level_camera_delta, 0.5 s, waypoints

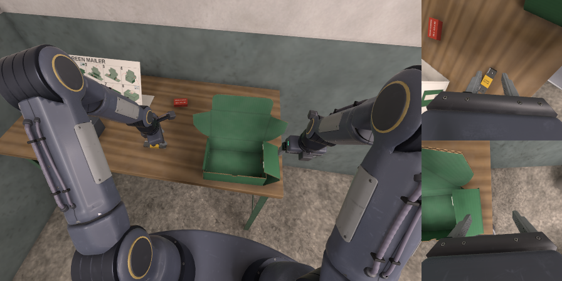R 303 635 399, 4 96 29, 99 0 -12, 94. L -199 687 513, 11 94 33, 29 29 -91, 45. Base. Head 10 54. Camera 1582, 0 81 59, 100 0 0

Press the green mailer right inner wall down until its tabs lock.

R466506508536501499508 L583487467521448467500 B500500500
